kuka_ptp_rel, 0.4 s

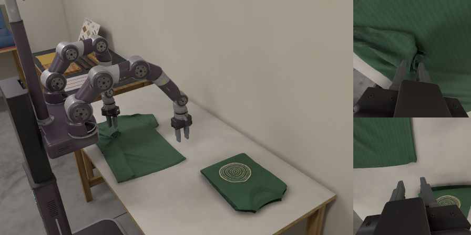R joints 9 46 26 71 0 36 -99, 523 -261 159, 0 0 -100, 100 0 0, 37. L joints 3 39 38 108 1 -5 36, 331 205 82, -1 0 -100, 64 -77 -1, 26. Torso joints 833. Base. Camera -257 -1529 1137, 44 74 -50, 84 -54 -6

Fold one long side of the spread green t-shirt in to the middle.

L: PTP_REL {A1 -0.09, A2 -0.48, A3 -0.09, A4 0.33, A5 0.30, A6 0.28, A7 0.30}
